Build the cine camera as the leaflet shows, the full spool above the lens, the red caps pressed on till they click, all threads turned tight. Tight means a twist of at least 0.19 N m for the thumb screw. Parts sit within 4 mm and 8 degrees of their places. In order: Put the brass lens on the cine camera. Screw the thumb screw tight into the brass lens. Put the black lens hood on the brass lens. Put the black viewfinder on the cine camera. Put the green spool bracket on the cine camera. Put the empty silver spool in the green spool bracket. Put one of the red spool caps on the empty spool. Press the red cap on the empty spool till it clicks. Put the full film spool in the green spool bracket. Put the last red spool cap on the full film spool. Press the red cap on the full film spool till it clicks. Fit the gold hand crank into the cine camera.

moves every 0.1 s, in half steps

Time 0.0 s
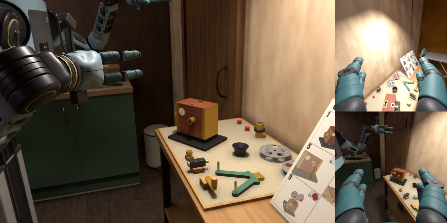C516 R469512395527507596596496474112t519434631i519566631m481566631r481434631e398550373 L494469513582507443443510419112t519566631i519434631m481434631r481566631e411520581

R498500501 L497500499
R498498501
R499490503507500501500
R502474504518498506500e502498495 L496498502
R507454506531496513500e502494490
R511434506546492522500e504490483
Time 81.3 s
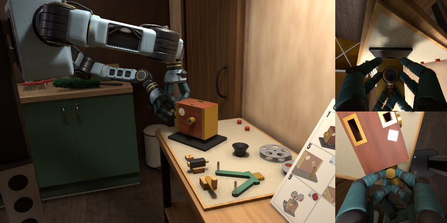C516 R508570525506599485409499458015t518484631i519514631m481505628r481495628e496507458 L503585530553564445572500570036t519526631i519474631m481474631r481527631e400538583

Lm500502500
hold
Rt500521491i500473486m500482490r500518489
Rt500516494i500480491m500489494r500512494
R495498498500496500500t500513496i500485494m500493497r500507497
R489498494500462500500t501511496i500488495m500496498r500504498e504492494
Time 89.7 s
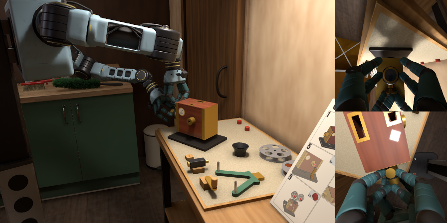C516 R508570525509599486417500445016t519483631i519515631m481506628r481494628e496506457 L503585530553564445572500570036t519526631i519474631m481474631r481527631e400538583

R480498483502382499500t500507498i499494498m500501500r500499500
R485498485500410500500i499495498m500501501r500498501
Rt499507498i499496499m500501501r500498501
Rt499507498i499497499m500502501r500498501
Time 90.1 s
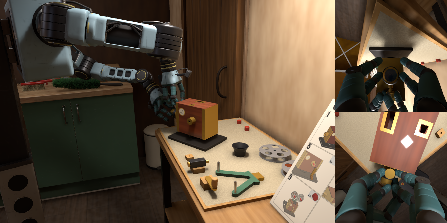C516 R506570523515599493456500410017t520482632i519515631m481508629r481492629e498505451 L503585530553564445572500570036t519526631i519474631m481474631r481527631e400538583

R493498499500494500500
Rr500498500
Ri500497499
Rt499506498
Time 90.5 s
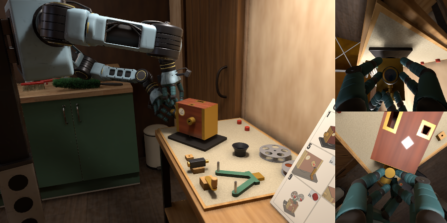C516 R506570523515599493458500409018t520482632i519515631m481509630r481490629e498505451 L503585530553564445572500570036t519526631i519474631m481474631r481527631e400538583

R496498500t499512496i500490497m500494498r500506498
Rt499519492i500480491m500484492r500516492 Lm500503500
R499498503500522500500t499526488i500470484m500475485r500525485
R503498507500560500500
R507498512500598500500i500471484r500521487
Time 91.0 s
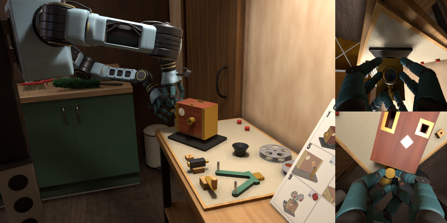C516 R506570523514599492450500413015t519483631i519514631m481505628r481495628e497505452 L503585530553564445572500570036t519526631i519474631m481474631r481527631e400538583

R513498514500622500500t499524489
R511498511500610500500t500523489i500470483 Lm500502499
R507498506499574498500
R501498502499538498500
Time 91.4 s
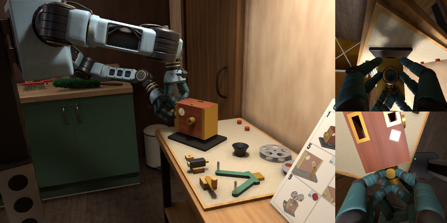C516 R508570525508599486413500451015t517484631i519514631m481505628r481495628e496507457 L502585530553564445572500570036t519526631i519474631m481474631r481527631e400538583

hold
hold
hold
Rt501521491i500473486m500482490r500518490
R493496499500496500500t501516494i500480491m500489494r500512494
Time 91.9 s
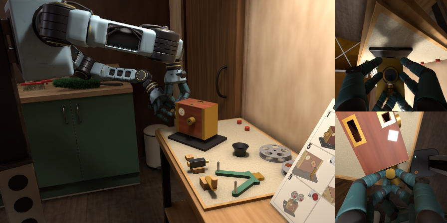C516 R508570525507599484409500459015t517484631i519514631m481505628r481495628e496508458 L503585530553564445572500570036t519526631i519474631m481474631r481527631e400538583

R490496496500462500500t501513495i499485494m500493497r500507497e504490494
R483498492500422500500t501511496i499488495m500496498r500504498e507486480
R479498485500390500500t501509497i499491496m500499499r500502499e510482467
R480498483500382500500t500508498i499492497m500500499r500501500
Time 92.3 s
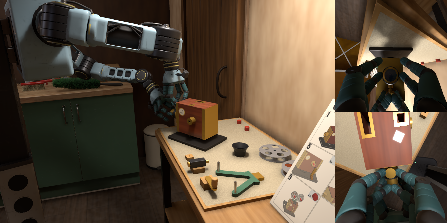C516 R507570525511599487421500439016t519483631i519515631m481506628r481494628e497506455 L503585530553564445572500570036t519526631i519474631m481474631r481527631e400538583

R483498485500410500500t500507498i499494498m500501500r500499500
Ri499496499m500501501r500498501
R488498498500478500500t499507498i499497499m500501501r500498501
Rm500502501r500498501 Lm500502500
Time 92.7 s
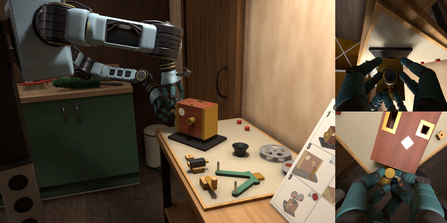C516 R506570523516598493457500409017t520482632i519515631m481508629r481492629e498504451 L503585530553564445572500570036t519526631i519474631m481474631r481527631e400538583

hold
Ri500497499r500498501
R496498500t499512496i500490497m500494498r500506498
Rt499519492i500480491m500484492r500516492
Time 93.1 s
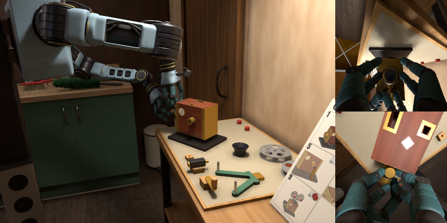C516 R506570523516599493459500409017t519482632i519515631m481507629r481493629e498504451 L503585530553564445572500570036t519526631i519474631m481474631r481527631e400538583

R499498503500522500500t499526488i500470484m500475485r500525485
R502498510500562500500
R507498512500600500500t499524488r500521486
R511498515500622500500
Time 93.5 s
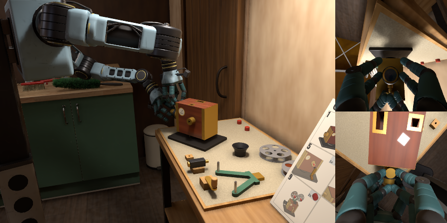C516 R507570524514599490438500421015t518484631i519515631m481505628r481495628e497505454 L503585530553564445572500570036t519526631i519474631m481474631r481527631e400538583

R509498511500610500500i500470483
R505498507500574500500
R501496502500538500500
hold
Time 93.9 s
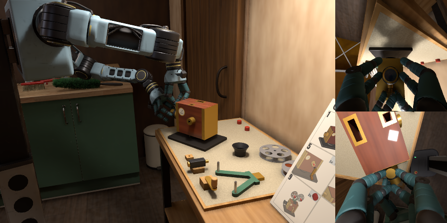C516 R508570525507599484409500459015t517484631i519515631m481505628r481495628e496507458 L503585530553564445572500570036t519526631i519474631m481474631r481527631e400538583

hold
hold
Rt501520491i500473486m500482489r500518489
R493498499500496500500t501516494i499480491m500488494r500511494
R487498495500462500500t501513495i499484493m500493496r500507496
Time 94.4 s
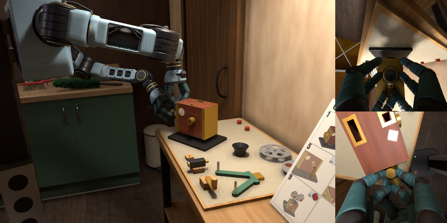C516 R508570525507599484409500458015t518484631i519515631m481505628r481494628e496507458 L503585530553564445572500570036t519526631i519474631m481474631r481527631e400538583

R483498490500422500500t501510496i499488495m500496498r500504498e507488480
R479498485500390500500t501509497i499491497m500499499r500502499e510482467
R480498483500382500500t500508498i499493498m500501500r500501500
R486498487500410500500i499494498r500499500
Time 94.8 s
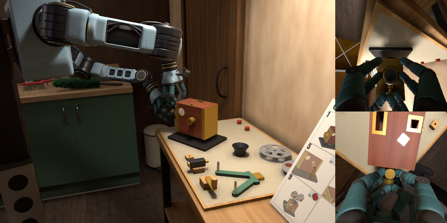C516 R507570523514599491445500417017t520482632i519515631m481507629r481493629e497505453 L503585530553564445572500570036t519526631i519474631m481474631r481527631e400538583

R486498493500446500500t499507498i499496499m500501501r500498501 Lm500502500
Ri499497499m500501501
Ri499497499m500502501r500498501
Rt499507498i499497499
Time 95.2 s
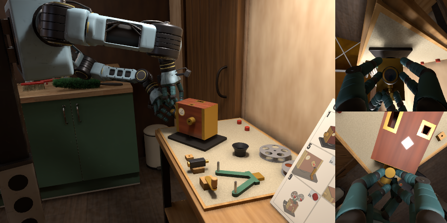C516 R506570523516599493459500409018t519482632i519515631m481509629r481491629e498504451 L503585530553564445572500570036t519526631i519474631m481473631r481527631e400538583

hold
R496498500t499512495i500490496m500494497r500506497
R496498500500502500500t499519492i500479491m500484492r500516492
R499498503500524500500t499525488i500470484m500475485r500524485
R501498508500562500500i500470483m500478486
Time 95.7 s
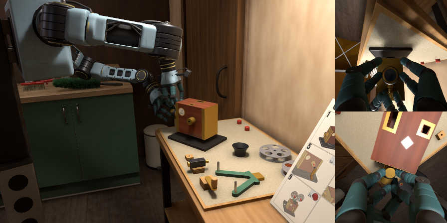C516 R506570523515599492454500411015t519483631i519514631m481505628r481495628e498505451 L503585530553564445572500570036t519526631i519474631m481473631r481527631e400538583

R506496515500600500500
R511496515500622500500
R509498511500610500500t501523489
R505498507500574500500
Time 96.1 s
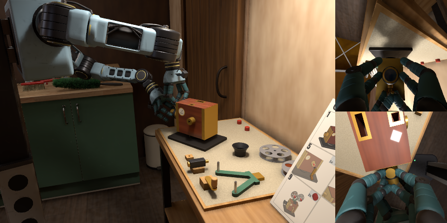C516 R508570525508599485413499451015t517484631i519514631m481505628r481495628e496507457 L503585530553564445572500570036t519526631i519474631m481474631r481527631e400538583

hold
hold
hold
hold
Rt501521490i499474486m500482489r500518489
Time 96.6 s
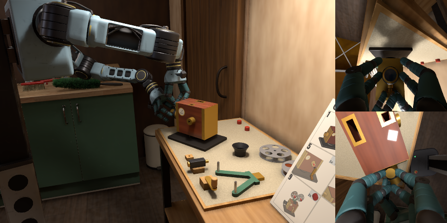C516 R508570525506599484409499459015t518484631i519514631m481505628r481495628e496508458 L503585530553564445572500570036t519526631i519474631m481474631r481527631e400538583

R495496498500496500500t501516494i499480491m500489494r500512494 Lm500503499
R489496494500462500500t501513496i499485494m500493497r500507497
R485496489500422500500t501511496i499489495m500496498r500504498e508486477
R480498484500390500500t501509497i499491497m500498499r500502499
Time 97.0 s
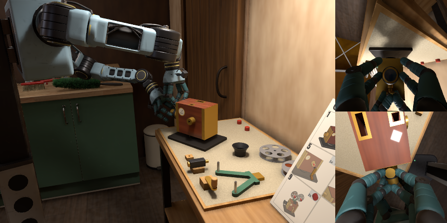C516 R507570525510599486421500439017t519483631i519515631m481506628r481494628e496507457 L503585530553564445572500570036t519526631i519474631m481474631r481527631e400538583

R481498482500382500500i499493498m500500499r500500499
R485498485500410500500t499508497i499494498m500501500r500499500 Lm500502500
R488498492500448500500t499507498i499496499m500502501r500498501
Ri499496499
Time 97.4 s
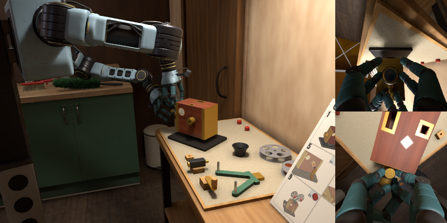C516 R506570523515599492457500410017t520482632i519515631m481508629r481492629e498505451 L503585530553564445572500570036t519526631i519474631m481474631r481527631e400538583

Rt499507498i499497499m500502501r500498501
Ri499497499
Ri499497499
Rt499512496i499490496m500494498r500506498
R496498500t499519492i500479490m500484492r500516492
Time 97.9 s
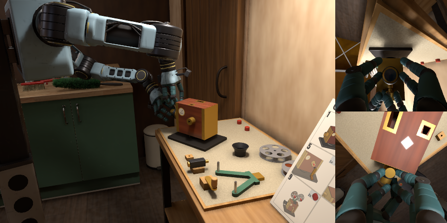C516 R506570523515599493458500409017t519482632i519515631m481509629r481491629e498505451 L503585530553564445572500570036t519526631i519474631m481474631r481527631e400538583

R497498503502522499500t499525488i500470483m500475485r500525485
R501498508502560499500m500478486r500522486
R505498513500598500500
R511496515500622500500
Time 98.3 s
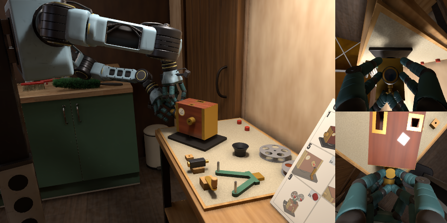C516 R507570524512599489432500427015t518484631i519515631m481505628r481495628e497506454 L503585530553564445572500570036t519526631i519474631m481474631r481527631e400538583

R509496511500610500500
R505498507500574500500
hold
hold
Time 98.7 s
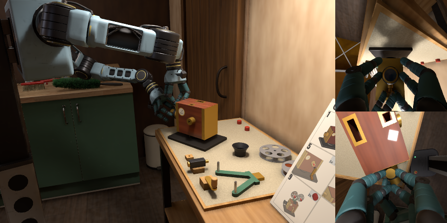C516 R508570525507599485409500458015t518484631i519515631m481505628r481495628e496508458 L503585530553564445572500570036t519526631i519474631m481474631r481527631e400538583

hold
hold
Rt501521491i499473486m500482489r500518489
R493496499500496500500t501516494i499480491m500489494r500512494
R489496494500462500500t501513496i499485494m500493497r500507497e504490490
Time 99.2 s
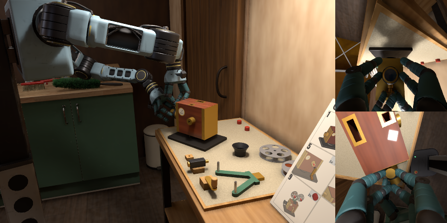C516 R508570525507599485409500458016t518483631i519515631m481505628r481495628e496508458 L503585530553564445572500570036t519526631i519474631m481474631r481527631e400538583

R483496490500422500500t501511497i499488496m500496498r500504498e509484479 Lm500502500
R480498484500390500500t501509497i499491497m500498499r500502499
R480498483500382500500i499493498m500500499r500500499
R486498487500410500500t499508497i499494498m500501500r500499500
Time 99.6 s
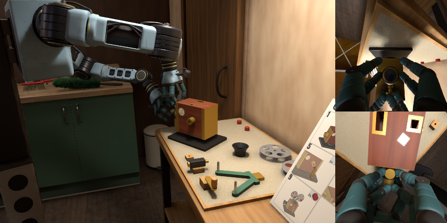C516 R507570524513599490439500421016t520482632i519515631m481507628r481493629e497505453 L503585530553564445572500570036t519526631i519474631m481474631r481527631e400538583

R486498493500448500500t499507498i499496499m500501501r500498501
Ri499497499m500502501
Rt499507498i499497499r500498501
hold
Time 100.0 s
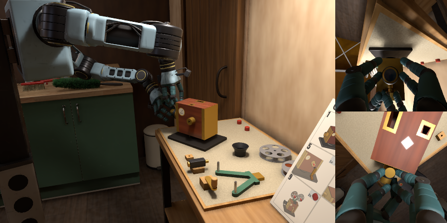C516 R506570523515599493458500409018t520482632i519515631m481509629r481491629e498505451 L503585530553564445572500570036t519526631i519474631m481474631r481527631e400538583

Rm500502500 Lm500502499
R496498500t499512496i500490497m500494498r500506498
Rt499519492i500480491m500484492r500516492
R497498503500522500500t499526488i500470484m500475485r500525485
R502498510500560500500r500522486 Lm500502500
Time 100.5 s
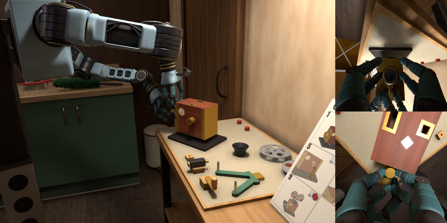C516 R506570523515599493457500410016t519483631i519514631m481505628r481495628e498505451 L503585530553564445572500570036t519526631i519474631m481474631r481527631e400538583

R505498513500598500500
R511498515500622500500t500523489m500479487
R509498511500610500500i500470483
R505498507500574500500
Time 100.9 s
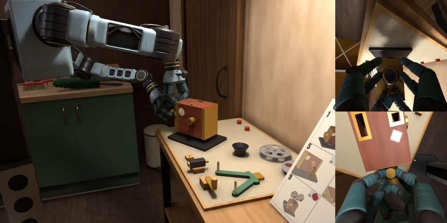C516 R508570525508599485413499451015t518484631i519515631m481505628r481495628e496507457 L503585530553564445572500570036t519526631i519474631m481474631r481527631e400538583

hold
hold
hold
hold
Rt500521490i500473486m500482489r500518489
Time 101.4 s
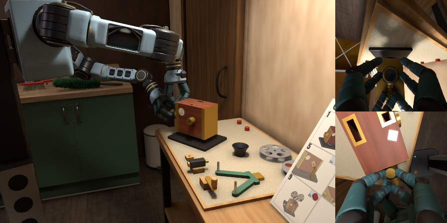C516 R508570525507599484409500459015t518484631i519514631m481505628r481495628e496508458 L503585530553564445572500570036t519526631i519474631m481474631r481527631e400538583

R495498498500496500500t500516494i500480491m500489494r500512494
R489498494500462500500t501513495i500485493m500493496r500507496e504490494
R483498490500424500500t501511496i500488495m500496498r500504498e507488480
R480498484500390500500t501509497i499491496m500498499r500501499e509484466
